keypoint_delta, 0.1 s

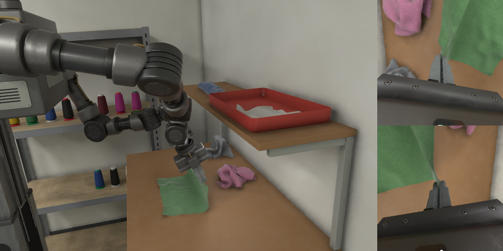R 18 467 858, 36 93 11, 91 -37 19, 2. L -35 468 1097, 36 93 2, -91 35 -23, 2. Base. Camera 592, -2 30 95, 100 7 0

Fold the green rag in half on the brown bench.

R474499496502500500494504499 L475499497493502499501500501
